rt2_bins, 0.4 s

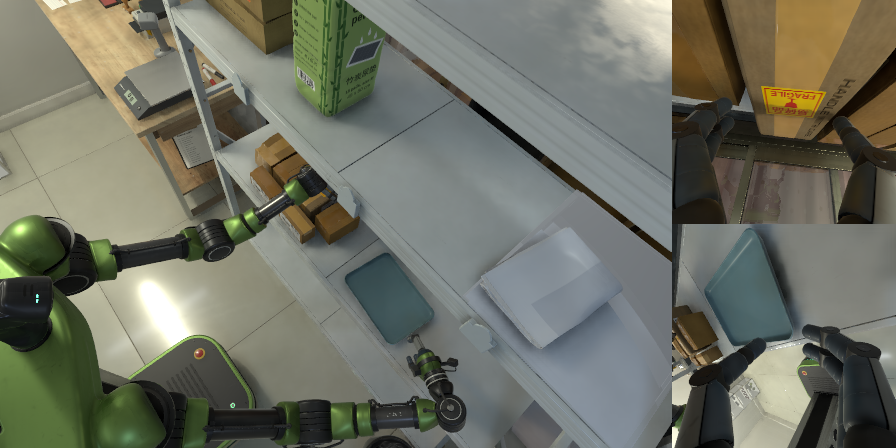R 694 -448 103, 25 51 -82, -36 -74 -57, 39, tips 0 -29 145, 12 28 147, -12 28 146. L 855 162 119, 53 -4 -85, -1 100 -5, 112, tips 0 65 145, 12 -63 146, -12 -64 147. Camera 300 -444 1288, 36 34 -87, 77 -64 7

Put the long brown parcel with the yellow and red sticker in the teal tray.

0 128 128 128 128 128 128 175 128 128 128 128 128 128 128 128 128 128 133 126 128 128 128 29 128 128 128 128 128 128 128 128 128
